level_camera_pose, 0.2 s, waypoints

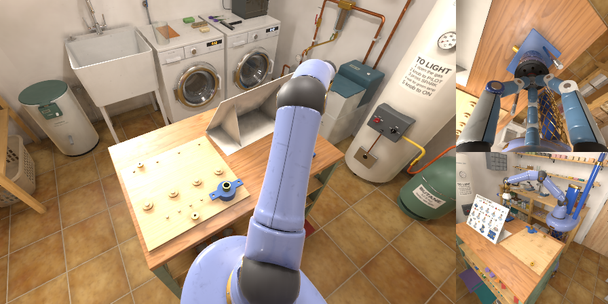R 293 604 642, 0 100 1, 62 1 -78, 12, tips 0 -13 145, 14 6 146, -12 8 145. Base. Head -29 49. Camera 754, 0 75 66, 100 0 0
R573651411500600501562501422012t500500500i500500500m500500500 B500500500 E500500

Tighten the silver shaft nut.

R573653411499600501519501402000t500505498i490496495m507494496
